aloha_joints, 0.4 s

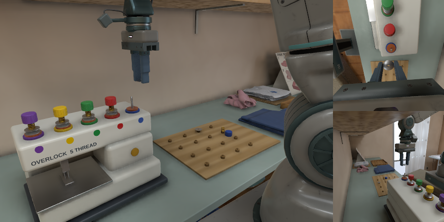R joints -30 13 -27 105 7 63 86, 501 54 299, 0 0 -100, 100 8 0, 29. Torso joints 537. Base. Camera -44 329 418, 79 -51 -34, -55 -83 -2
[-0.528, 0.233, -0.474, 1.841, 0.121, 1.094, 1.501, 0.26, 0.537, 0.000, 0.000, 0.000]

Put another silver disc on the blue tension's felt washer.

[-0.560, 0.262, -0.451, 1.794, 0.132, 1.112, 1.555, 0.19, 0.537, 0.000, 0.000, 0.000]
